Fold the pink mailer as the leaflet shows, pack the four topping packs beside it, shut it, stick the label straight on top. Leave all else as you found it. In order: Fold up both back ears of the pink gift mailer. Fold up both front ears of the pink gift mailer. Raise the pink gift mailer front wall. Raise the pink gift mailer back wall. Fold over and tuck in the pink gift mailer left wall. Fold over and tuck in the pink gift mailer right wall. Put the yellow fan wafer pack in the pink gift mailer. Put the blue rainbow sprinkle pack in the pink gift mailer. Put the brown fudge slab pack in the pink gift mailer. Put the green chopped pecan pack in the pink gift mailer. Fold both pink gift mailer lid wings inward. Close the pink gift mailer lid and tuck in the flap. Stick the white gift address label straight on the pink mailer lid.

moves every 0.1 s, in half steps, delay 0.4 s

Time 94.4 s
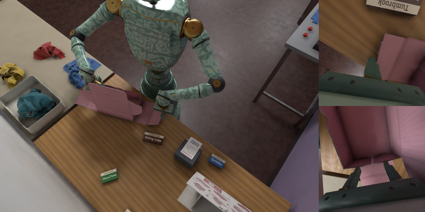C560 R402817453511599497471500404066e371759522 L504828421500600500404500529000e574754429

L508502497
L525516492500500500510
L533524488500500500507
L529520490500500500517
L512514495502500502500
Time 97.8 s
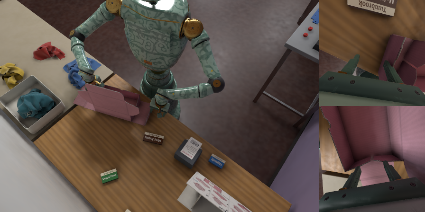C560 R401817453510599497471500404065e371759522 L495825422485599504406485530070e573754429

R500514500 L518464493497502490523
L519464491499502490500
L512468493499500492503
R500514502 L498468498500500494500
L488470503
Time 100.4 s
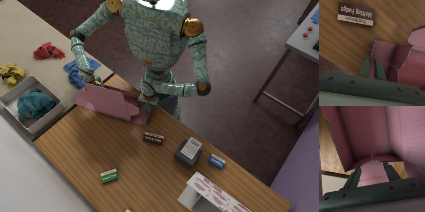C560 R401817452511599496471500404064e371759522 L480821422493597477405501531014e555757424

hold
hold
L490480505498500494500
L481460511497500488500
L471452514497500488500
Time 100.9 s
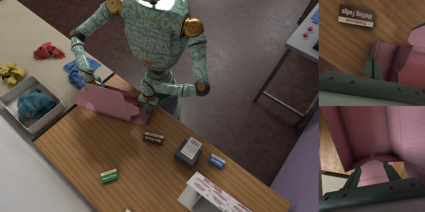C560 R401817452511599496471500404064e371759522 L480821422494597475405502531002e554757424

L465454514497500490500
L459458513497500492500
L453462515497500492500
L449468517497500492500
L445474518498500494500
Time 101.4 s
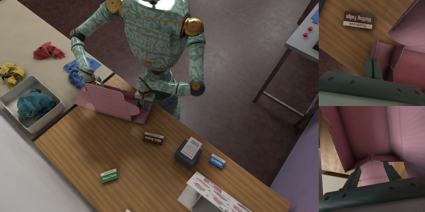C560 R401817452511599497471500404065e371759522 L478814423504596472405513530002e547753422

L445482518498502494500
L443488518498502494500
L443494520498500494500
L445500518498500496500
L463506514
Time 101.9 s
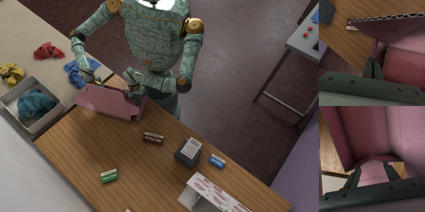C560 R401817452511599496471500404064e371759522 L467805426516593468408526529004e528745421

L486508505502502506510
L520506495505502518505
L547504485508502529511e604530469
L566500478512500535500e640538467
L572494477514500537500
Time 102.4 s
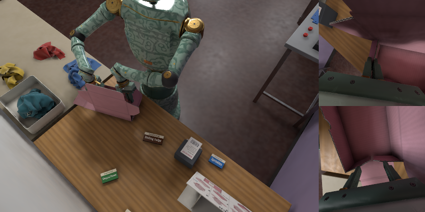C560 R401817452511599496471500404064e371759522 L457802430525591466411535528005e511739425

L576482477514500539500
L576478475514500537500
L570492476512500535500
L562510478510500531500
L559530480512500533500
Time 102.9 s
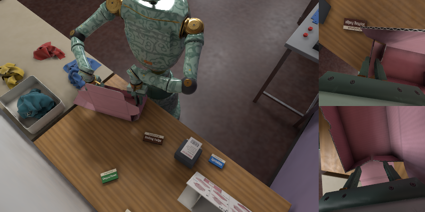C560 R401817452511599496471500404064e371759522 L471800425501596472405510530016e535745419

L557540480512500533500
L539530486507500522500
L514512493
hold
hold
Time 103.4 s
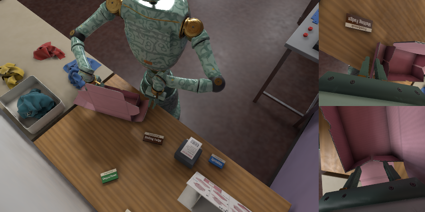C560 R401817452511599496471500404064e371759522 L488802420471594483407477529016e573749426

L481532509503500508500
L463558518505500516509
L455556521507498520500
L455534517507498520525
L455520515506500524500
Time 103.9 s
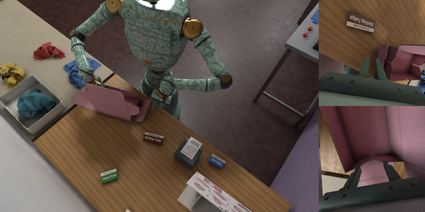C560 R401817452511599496471500404064e371759522 L491805419464592484409470529016e583750431

L453520513508500527518
L457530513508500525500
L463538512507500522500
L467532510505502516500
L465520512503502510500
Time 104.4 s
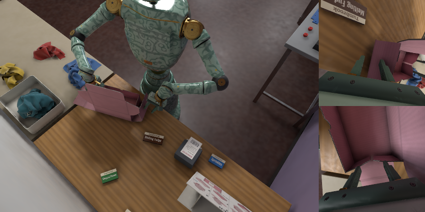C560 R401817452511599496471500404064e371759522 L480815423447584489417451526057e580759435

L459504513
L453492515500500498503
L449486515499500492500
L451482515497500488500
L457484513497500488500
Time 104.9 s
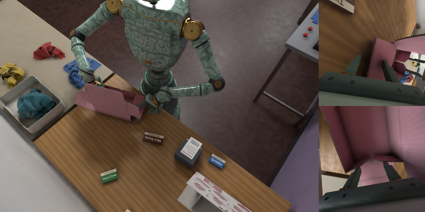C560 R401817452511599496471500404064e371759522 L471821426435575493425438523061e578766438

L459492511497500490500
L465504508495500484500
L472514506494500476503
L482520505490500469500
L490522503490500465500
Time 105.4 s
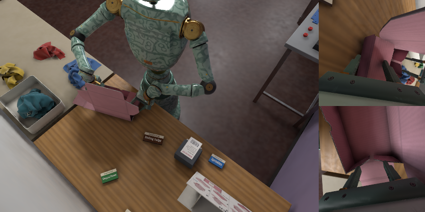C560 R401817452511599497471500404064e371759522 L459817430440579492421443524064e566769436

L494524502488500463500
L496526500488500463494
R498512502 L498532498488500463500
R498508502 L504536496490498465485
L508534497492498471500
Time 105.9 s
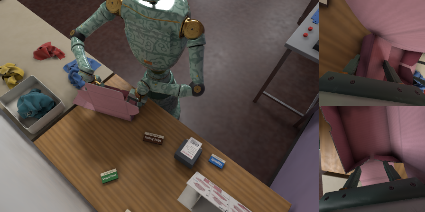C560 R401817452511599497471500404064e371759522 L454821431460591486411465528067e550771433

L512534497493500478488
L514534495495500484500
L514530495497500490488
L516518495497500490500
L516508497497500490490
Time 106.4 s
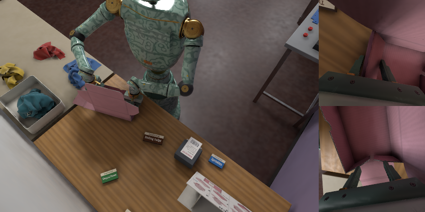C560 R401817452511599497471500404064e371759522 L455829431487597477405494529036e535770433

L514502495497500492491
L512498495496500494491
L512498495498500494492
L510498495498500496492
L506498496498500498492
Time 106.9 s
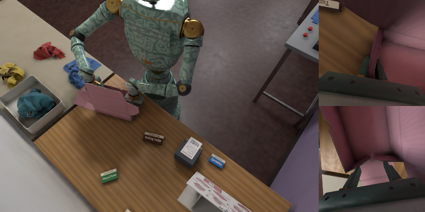C560 R401817452511599497471500404064e371759522 L458833430496597475405504530017e532771434

hold
L502502496498500496497
L502502496
L502502496498498496500
L502500498
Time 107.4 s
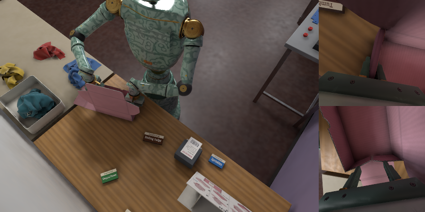C560 R401817452511599497471500404064e371759522 L460832430497597474405505530012e533771434

hold
hold
hold
hold
hold
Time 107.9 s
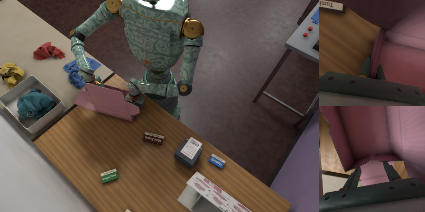C560 R401817452511599497471500404064e371759522 L460833430497597474405505530012e533771434

L502510498
L502518498
L502522498
L502526498498500496494e492502503
L502530498
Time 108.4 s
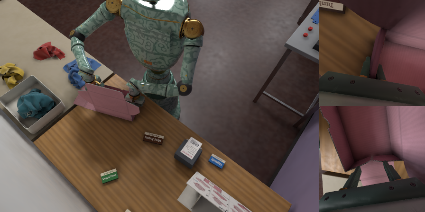C560 R401817452511599497471500404064e371759522 L460833430497597474405505530012e533771434

L502534498
hold
L504536498497500492503
hold
hold
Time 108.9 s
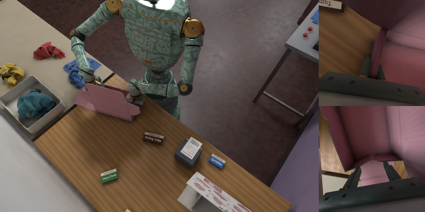C560 R401817452510599496471500404064e371759522 L460834430495597475405503530011e533770434

hold
L502528496
hold
hold
hold
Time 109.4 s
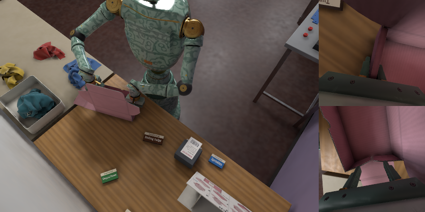C560 R401817452511599496471500404064e371759522 L460835430497597476405505530013e533771434

R490488503502502500500 L500526496494498498497
R479468509502508502488 L500522496
R473466510502520502500 L500518496
R473480514504532502483 L500514496
R473492514504538502500
R475496516504538502491 L500514498494498498494
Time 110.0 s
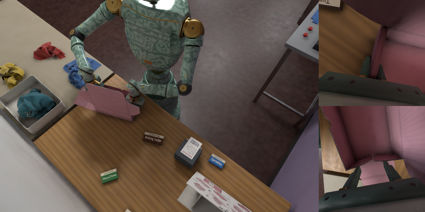C560 R400815453510599497469500405065e371759522 L460835430498597476405505530013e532771434

R475498516504538502500
R475500516504538500492
R471502516504538500500
R469506514504538502494 L502514496
R467506512504538502500 L502514496492500495504
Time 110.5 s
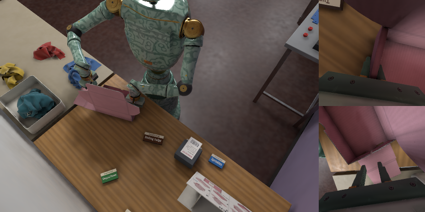C560 R394811457507600497443502418034e367754527 L460835430497597476405504530011e533771434

R465508512504538502495
R461510510502540502500
R457514509502540502497
R453516507502538500500
R452518505502538500500
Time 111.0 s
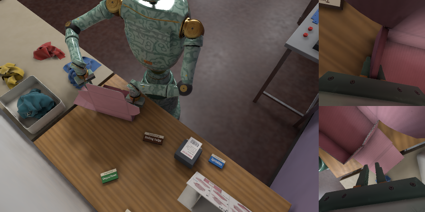C560 R386811461505600498418503442015e365751531 L460835430496597477404503529011e533771434

R450520505502538502500
R449520507502538502496
R449520507502538502500
R450518505502538502500
R452518505502538502500
